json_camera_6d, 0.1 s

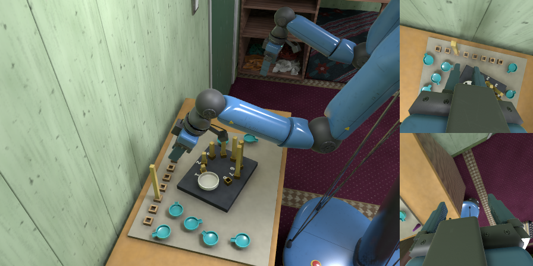R 286 -280 1421, -13 66 74, 47 -62 63, 94. L -70 56 997, -43 58 70, 23 -68 70, 29. Camera 935, -3 -73 -69
{"right": {"position": [0.286, -0.280, 1.421], "rotation": [-0.874, -0.425, 0.234, 0.469, -0.615, 0.634], "gripper": 0.094}, "left": {"position": [-0.070, 0.056, 0.997], "rotation": [-0.874, -0.460, -0.158, 0.229, -0.676, 0.700], "gripper": 0.029}}

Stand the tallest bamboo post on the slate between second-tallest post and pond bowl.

{"right": {"position": [0.285, -0.280, 1.421], "rotation": [-0.874, -0.425, 0.235, 0.469, -0.615, 0.634], "gripper": 0.094}, "left": {"position": [-0.115, 0.068, 0.990], "rotation": [-0.877, -0.452, -0.166, 0.217, -0.678, 0.702], "gripper": 0.029}}
